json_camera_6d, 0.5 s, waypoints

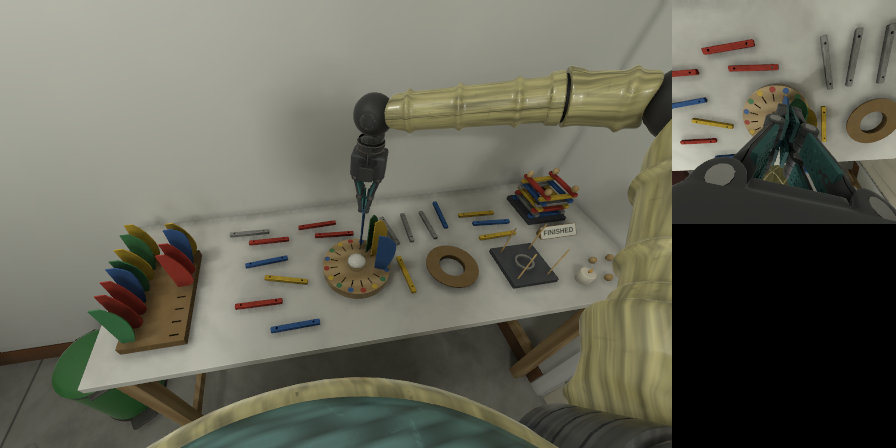R 76 -56 796, -2 75 66, 97 16 -16, 2. Base. Camera 729, 0 -69 -73
{"arm": {"position": [0.076, -0.056, 0.796], "rotation": [0.228, -0.641, 0.733, 0.974, 0.162, -0.161], "gripper": 0.002}, "base": [0.000, 0.000, 0.000]}

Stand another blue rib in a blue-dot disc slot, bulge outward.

{"arm": {"position": [0.075, -0.048, 0.805], "rotation": [0.228, -0.642, 0.732, 0.974, 0.163, -0.160], "gripper": 0.000}, "base": [0.000, 0.000, 0.000]}
